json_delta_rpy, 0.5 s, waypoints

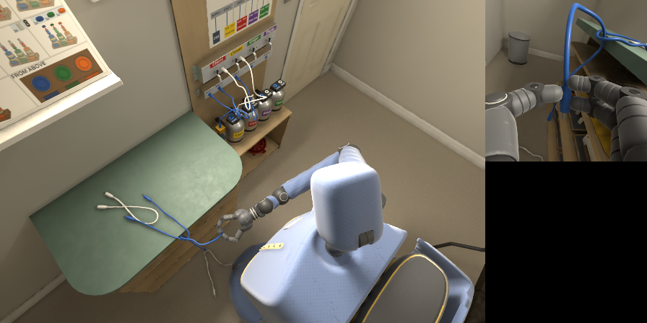R 369 94 731, 24 94 -24, 95 -17 28, 6, tips 0 -16 157, 15 11 161, -15 15 160. Base. Camera 152 232 1950, 32 -36 -88, -69 -72 5

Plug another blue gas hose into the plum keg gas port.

{"arm": {"position": {"x": 24.4, "y": 1.9, "z": 102.8}, "rotation": {"roll": -8.5, "pitch": 7.9, "yaw": 20.8}, "grip": 0.00, "thumb": {"thumb_x": 0.0, "thumb_y": 15.8, "thumb_z": -9.4}, "index": {"index_x": 0.0, "index_y": -15.5, "index_z": -9.2}, "middle": {"middle_x": 0.0, "middle_y": -14.9, "middle_z": -8.0}}, "base": {"forward": -0.1, "left": -0.1, "turn_left": 0.0}}
